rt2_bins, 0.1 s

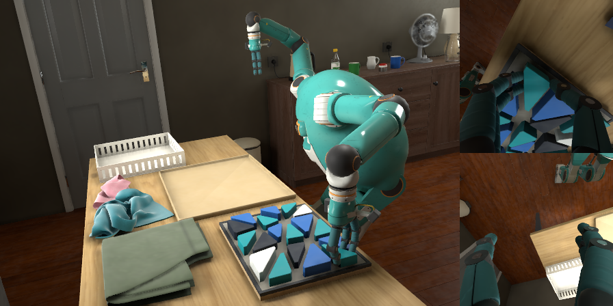R 299 -400 1093, 0 0 -100, 0 100 0, 126, tips 0 -75 146, 12 74 147, -12 74 147. L 206 768 805, 0 1 -100, 64 77 1, 39, tips 0 29 145, 12 -27 147, -12 -27 146. Base. Camera 436 1580 1361, 1 -94 -33, -100 2 -9

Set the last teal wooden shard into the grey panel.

0 128 128 128 128 128 128 0 128 128 128 128 128 128 128 128 128 128 128 132 128 128 128 172 128 128 128 128 128 128 128 128 128 128 128 128
